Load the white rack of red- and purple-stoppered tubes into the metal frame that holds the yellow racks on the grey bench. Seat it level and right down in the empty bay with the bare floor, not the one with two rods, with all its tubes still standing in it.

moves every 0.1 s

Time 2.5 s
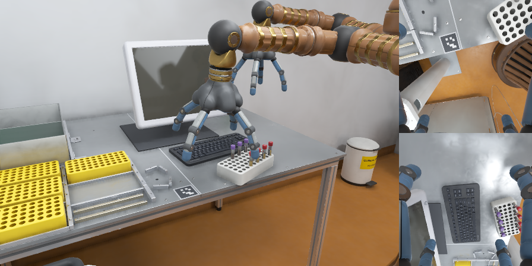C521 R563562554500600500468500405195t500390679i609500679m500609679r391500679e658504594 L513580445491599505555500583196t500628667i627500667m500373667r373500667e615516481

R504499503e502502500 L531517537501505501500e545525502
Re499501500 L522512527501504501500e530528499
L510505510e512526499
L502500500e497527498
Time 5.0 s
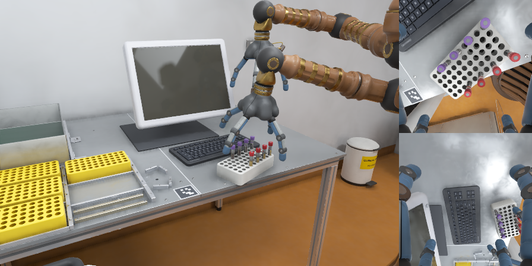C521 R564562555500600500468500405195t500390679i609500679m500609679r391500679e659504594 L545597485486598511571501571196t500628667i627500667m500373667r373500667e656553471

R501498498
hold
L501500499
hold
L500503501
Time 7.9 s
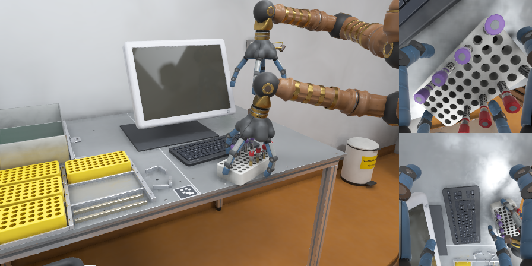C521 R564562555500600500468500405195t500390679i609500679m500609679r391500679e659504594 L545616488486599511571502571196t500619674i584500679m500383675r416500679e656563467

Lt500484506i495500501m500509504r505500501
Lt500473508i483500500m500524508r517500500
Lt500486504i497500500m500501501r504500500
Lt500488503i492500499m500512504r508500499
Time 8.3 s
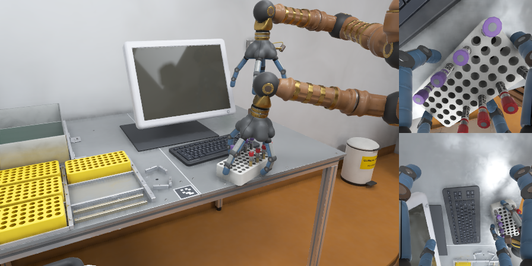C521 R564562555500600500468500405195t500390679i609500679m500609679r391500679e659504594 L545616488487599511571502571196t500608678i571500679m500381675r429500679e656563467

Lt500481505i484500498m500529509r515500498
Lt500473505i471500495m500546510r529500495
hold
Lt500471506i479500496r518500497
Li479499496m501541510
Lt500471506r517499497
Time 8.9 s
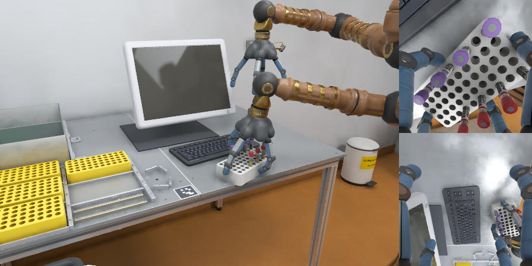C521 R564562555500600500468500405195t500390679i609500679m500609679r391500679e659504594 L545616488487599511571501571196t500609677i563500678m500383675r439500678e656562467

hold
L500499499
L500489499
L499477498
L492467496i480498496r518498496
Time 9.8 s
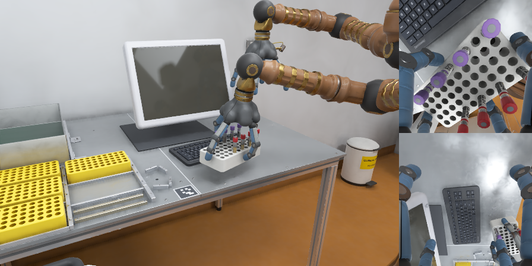C521 R564562555500600500468500405195t500390679i609500679m500609679r391500679e659504594 L528602483487599511574502567196t500608677i563499678m500383675r438499678e641555474

L451498485501504500500
L451499485501504500500
L452499484500504501500
L452499484500504501500e450496498
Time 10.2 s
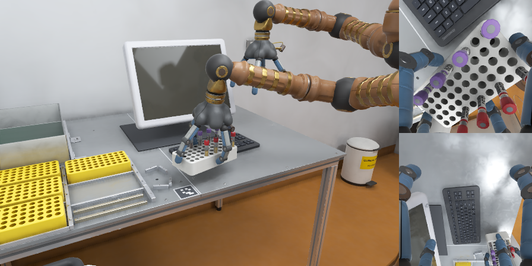C521 R564562555500600500468500405195t500390679i609500679m500609679r391500679e659504594 L509602478489599511578502563196t500607678i563498678m500382674r439498678e619553476

L452498485501504501500e450494496
L451498485501504501500e450492494
L451499485501504501500e451493491
L451499485501504501500t500474505i479497496m502545511r518497496e450494488
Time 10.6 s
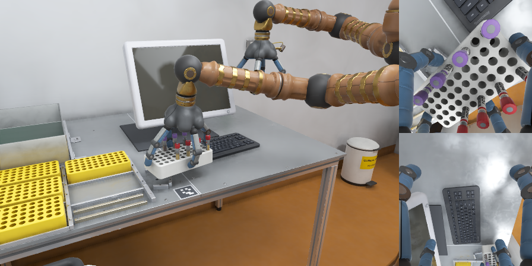C521 R564562555500600500468500405195t500390679i609500679m500609679r391500679e659504594 L484602472490599512582501557196t500607678i563498678m500382674r439498678e596550473

L452499485501504501500e451493486
L452499485501503501500e451493483
L452498485501503501500e452492480
L451499485501504501500e452490477
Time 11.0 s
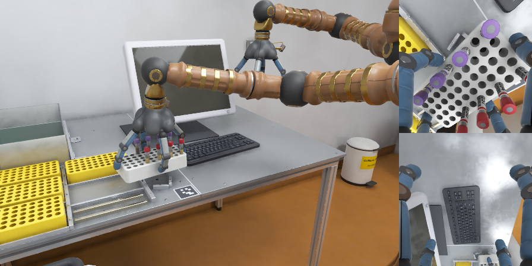C521 R564562555500600500468500405195t500390679i609500679m500609679r391500679e659504594 L462602466491599513585501553196t500607678i563498678m500382674r439498678e575547466

L451499486501504501500t500475505i479496496m502546511r517496496e452489474
L451498486501504501500e452489470
L452498486501504502500e452489467
L456498487501504502500e456487466
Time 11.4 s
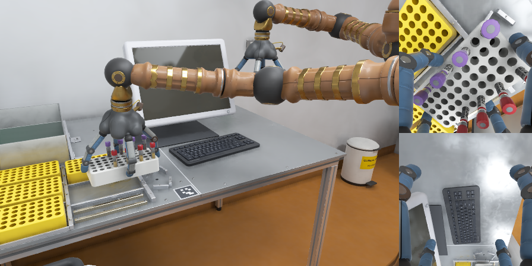C521 R564562555500600500468500405195t500390679i609500679m500609679r391500679e660504594 L440602460492599513588501547196t500607678i563498678m500382674r439498678e553541454

L461498488501504501500
L469498491501503501500t500476505i479495495m502547511
L478498493
L490498497
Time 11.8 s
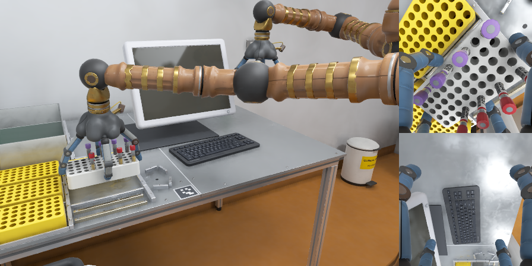C521 R564562555500600500468500405195t500390679i609500679m500609679r391500679e660504594 L428603456493599513590501544196t500607678i563498678m500382674r439498678e538537440

hold
Lt500477505m502548511
hold
hold
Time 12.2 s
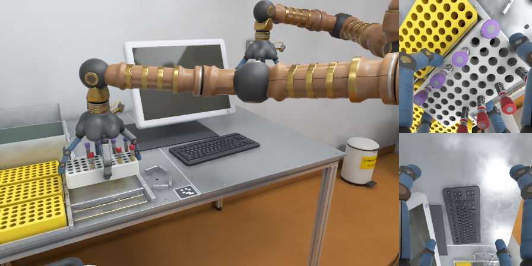C521 R564562555500600500468500405195t500390679i609500679m500609679r391500679e660504594 L428602457492599514590501544196t500607678i563498678m500382674r439498678e538537440

hold
L503507498501501501500t500478505r517495497
L504516498
L504520498501500500500
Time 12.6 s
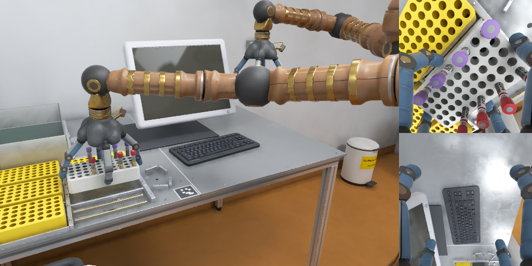C521 R564562555500600500468500405195t500390679i609500679m500609679r391500679e660504594 L428607457491599514590502543196t500607678i563498678m500382674r439498678e539539441

L502518498
L502514498t500479505i479494495m502549511r517495496
L502510498
L502506498
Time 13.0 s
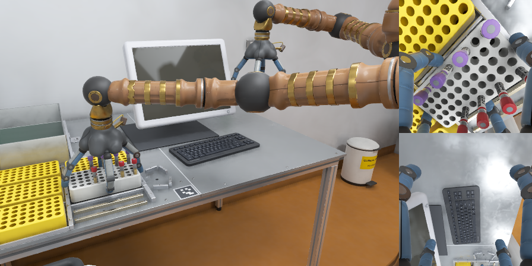C521 R564562555500600500468500405195t500390679i609500679m500609679r391500679e660504594 L429614456491599515590501544196t500607678i563498678m500382674r439498678e540543440

L503505498
L503505498
L502505499t500480505i479493495m502550511r516494496
L501503498
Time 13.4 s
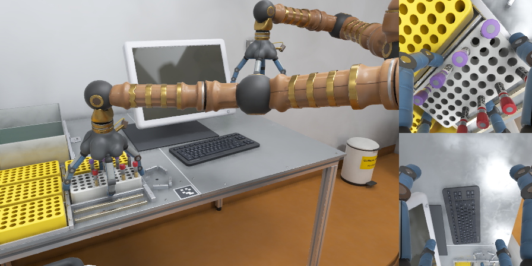C521 R564562555500600500468500405195t500390679i609500679m500609679r391500679e660504594 L429616456491599515590501544196t500608678i563498678m500382674r439498678e540545440

hold
hold
Lt500486504i484496497m502538510r512496498
L501500499t500495501i494498499m501512505r504498499
Lt500501500i501500500m500499500r499500500
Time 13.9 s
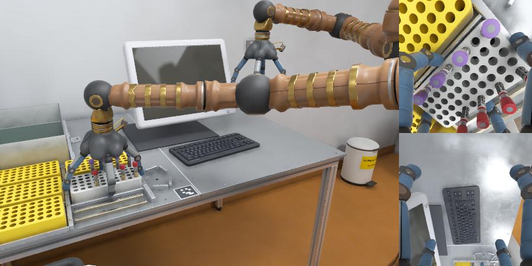C521 R564562555500600500468500405195t500390679i609500679m500609679r391500679e660504594 L429616456492599515590501544196t500609677i564498678m500381674r438498678e540544439

L502499498t500501500m500499499r499500500
L503496498t500502500i502500500m500499499r498500500
L502492499t500502500i502500500m500499498r498500500e498494500
L502485499t500502500i507500500m500496496r492500500
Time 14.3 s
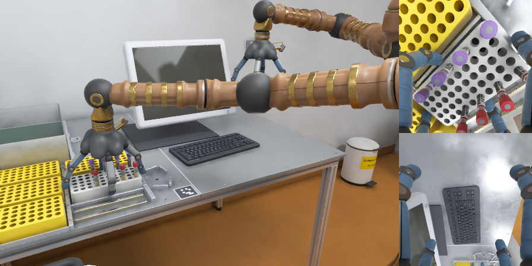C521 R564562555500600500468500405195t500390679i609500679m500609679r391500679e660504594 L430614456491598515590501544196t500611677i567498678m500379672r436498678e540544440

L502478498t500502500i518501500m500491492r482501500
L501468499t500500501i527501500m500485491r472501501
L501460499t500505498i534501500m500486492r466502501
L507455498t500510494i530501497r464501497e499479505
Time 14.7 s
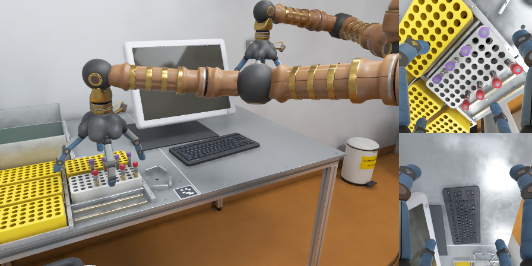C521 R564562555500600500468500405195t500390679i609500679m500609679r391500679e660504594 L430600456491598515590502544196t500615676i599499679m500364663r403499680e541538443

L515454498t500511491i529501492r469501492e506480512
L525461497t500515489i524501488r475500488e515486519
L530470497
L527479497t500506496r492500494
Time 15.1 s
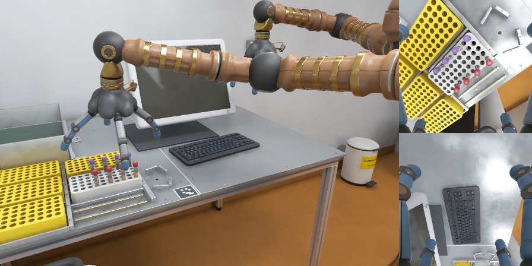C521 R564562555500600500468500405195t500390679i609500679m500609679r391500679e660504594 L440584455490598516590502544196t500631665i626500668m500362662r374500669e549532452

L520486497t500500499
L511494497t500497502
Lt500497503
Lt500498502
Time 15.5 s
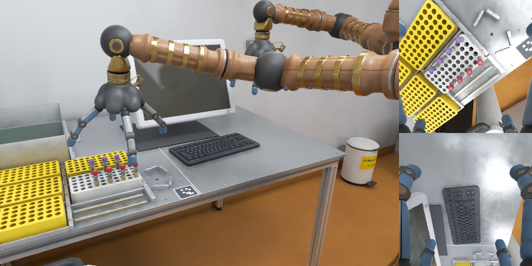C521 R564562555500600500468500405195t500390679i609500679m500609679r391500679e659504594 L444582455491598515590502544196t500629666i627500667m500362662r373500667e553532455

hold
hold
hold
hold
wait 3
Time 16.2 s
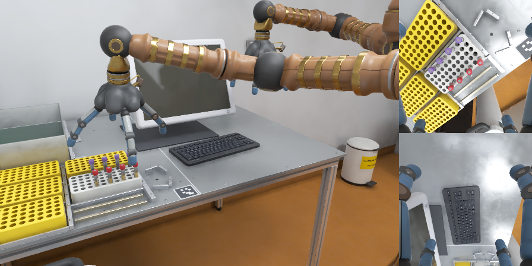C521 R564562555500600500468500405195t500390679i609500679m500609679r391500679e660504594 L444582455491598515590501544196t500628667i627500667m500363662r373500667e553532455

hold
Lm499500500
Lm500502501
Lm500504502
Lm500505502
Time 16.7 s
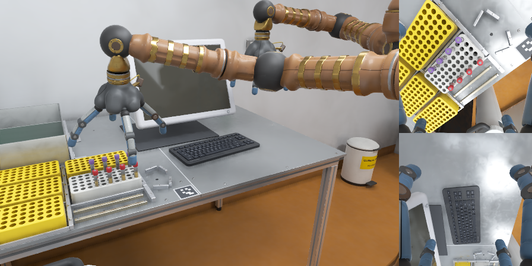C521 R564562555500600500468500405195t500390679i609500679m500609679r391500679e660504594 L444582455491598515590501544196t500628667i627500667m500365663r373500667e553532455

Lm500505502
Lm500505502
Lm500504502
hold
hold
Lm500501501
done
